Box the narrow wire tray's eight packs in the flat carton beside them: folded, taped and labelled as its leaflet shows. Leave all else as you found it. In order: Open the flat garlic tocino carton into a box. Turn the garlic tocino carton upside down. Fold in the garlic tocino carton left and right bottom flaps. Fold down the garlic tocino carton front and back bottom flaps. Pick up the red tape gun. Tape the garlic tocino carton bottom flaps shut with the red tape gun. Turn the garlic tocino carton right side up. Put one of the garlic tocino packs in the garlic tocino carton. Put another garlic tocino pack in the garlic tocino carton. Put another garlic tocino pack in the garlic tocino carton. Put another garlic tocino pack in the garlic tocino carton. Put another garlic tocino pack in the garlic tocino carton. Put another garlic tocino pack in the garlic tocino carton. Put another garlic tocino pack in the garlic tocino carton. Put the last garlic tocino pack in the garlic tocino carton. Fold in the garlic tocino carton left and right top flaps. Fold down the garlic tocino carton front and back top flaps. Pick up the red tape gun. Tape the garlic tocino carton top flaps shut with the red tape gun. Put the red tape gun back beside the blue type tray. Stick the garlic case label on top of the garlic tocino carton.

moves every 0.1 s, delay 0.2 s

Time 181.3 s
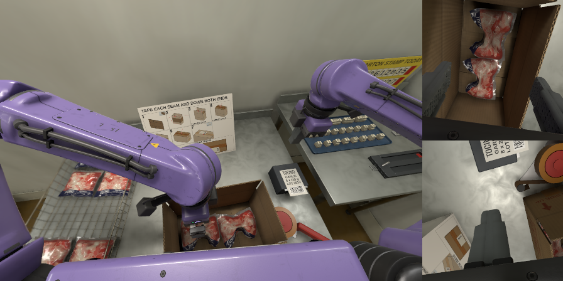C554 R564605327500600500507500400000e625566273 L488612276497600496484504599094e411532289 E496554

L423522530490508504500e442538470
L425525530494507502500e445539464
L427530531497506501500e449540460
L427533532500505499500e456542456
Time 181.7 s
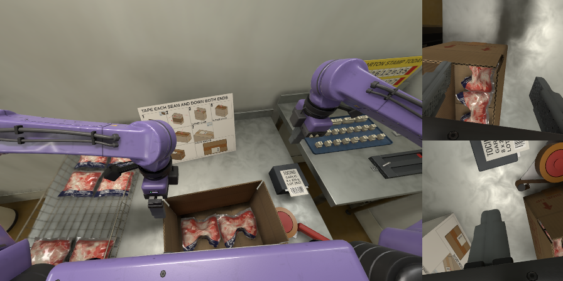C554 R564605327500600500507500400000e626566272 L461617287490598481493518598094e389544281 E496554

L428536532502504498500e463540454
L429537531504503498500e468539452
L430538531505503497500e476536455
L430538531506503497500
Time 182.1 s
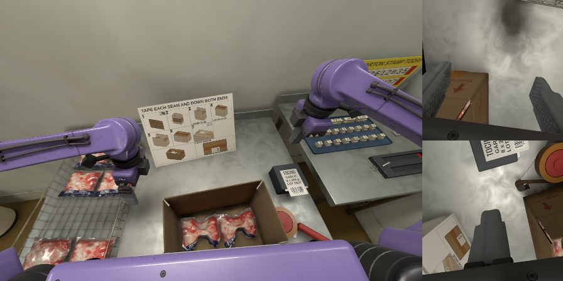C554 R564605327500600500507500400000e626566272 L438627297491598481499519598094e374558267 E496554

L430539532507503497500
L430540532508503497500
L429540532509502497500
L429539532510502496500
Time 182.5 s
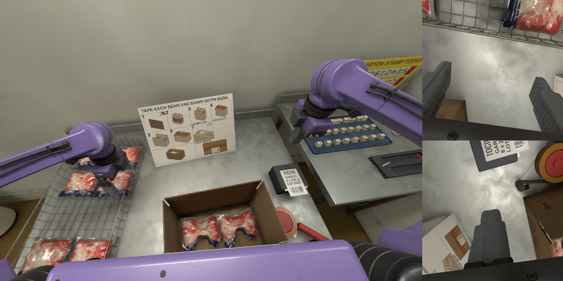C554 R564605327500600500507500400000e626566272 L416639308495599487503513599094e366568253 E496554

L433536530510502496500
L451527521
L472515511
hold
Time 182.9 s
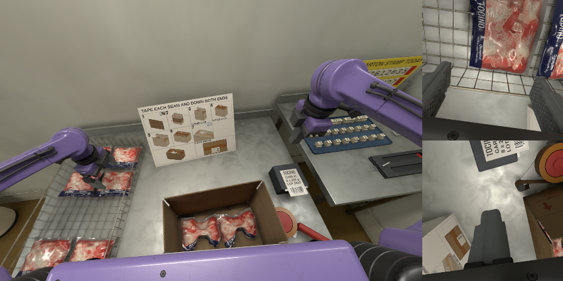C554 R564605327500600500507500400000e626566272 L396650317500600496505504600094e365573245 E496554

hold
L500500500501500501500
hold
hold
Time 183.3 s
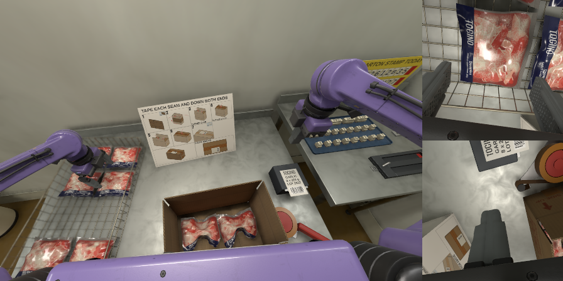C554 R564605327500600500507500400000e626566272 L389654320500600499506501600094e364573244 E496554

hold
L501517500500498500500
L502535501500496500500
L503551501500495500500
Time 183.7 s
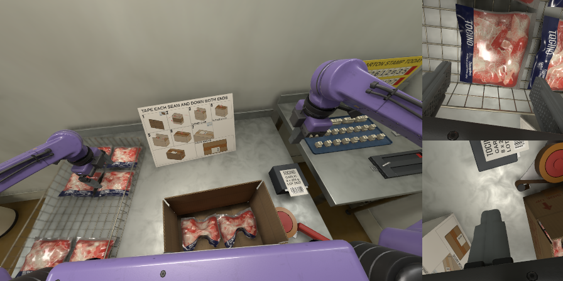C554 R564605327500600500507500400000e626566272 L389654320500600500506500600094e365573244 E496554

L503554501500494500500
L502549500
L501543500e505509517
L501537499
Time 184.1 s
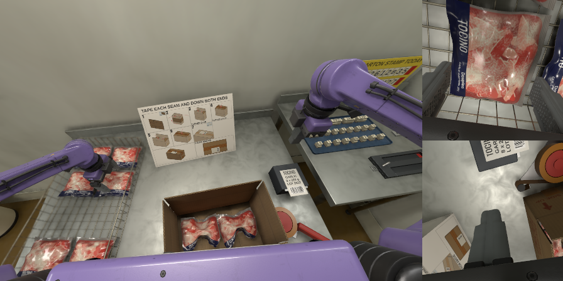C554 R564605327500600500507500400000e626566272 L390670320500600499500501600094e366574250 E496554

L501534499
L500525499
L499519499500500499492
hold
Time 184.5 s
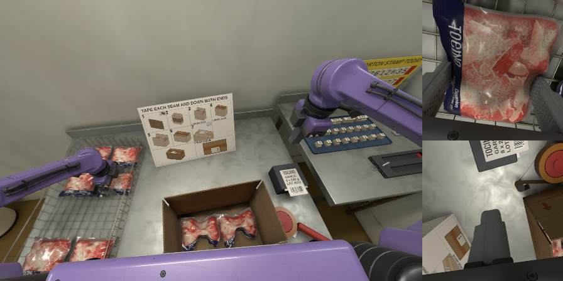C554 R564605327500600500507500400000e625566273 L390680321499600501499499600094e367577256 E496554

L498512498498500499492
hold
L499511498498500500492
hold
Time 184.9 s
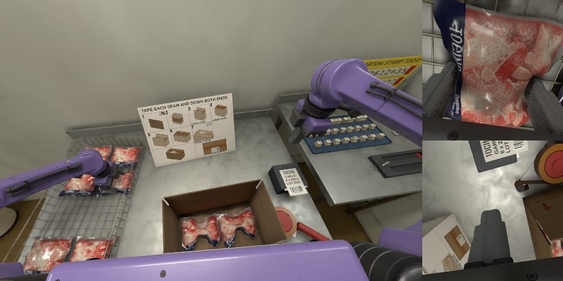C554 R564605327500600500507500400000e625566273 L390681321500600502499498600082e367577257 E496554

L499511498499500500492
hold
L498510499499500500492
hold
